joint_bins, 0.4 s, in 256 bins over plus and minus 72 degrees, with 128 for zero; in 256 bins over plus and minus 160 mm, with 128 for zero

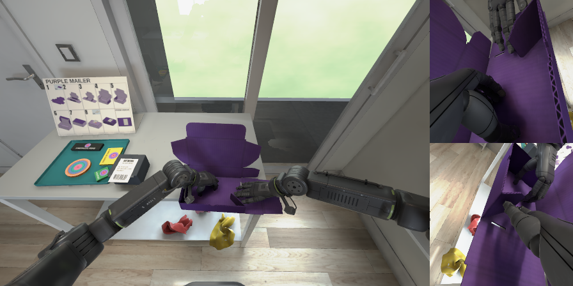R joints 56 59 -88 112 76 -40 -21, 407 -160 816, -4 -5 -100, 34 94 -6, 22, tips 46 87 62, 22 120 81, 4 124 92, -15 121 82, -33 103 72. L joints 29 28 -50 102 -133 63 168, 458 28 815, 0 0 -100, -48 88 0, 47, tips 13 -9 104, 18 -69 106, 4 -69 105, -11 -71 102, -23 -72 92. Torso joints 743. Base. Head 0 45. Camera 131 0 1416, 71 0 -71, 0 -100 0

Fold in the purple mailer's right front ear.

128 118 128 121 134 127 115 72 128 128 128 128 128 129 128 130 126 128 128 128 128 128 128 128 128 128 128 128 128 128 168 128 128 128 128 128 128 128 126 127 128 128 128 128 128 128 128 128 128 128 128 128
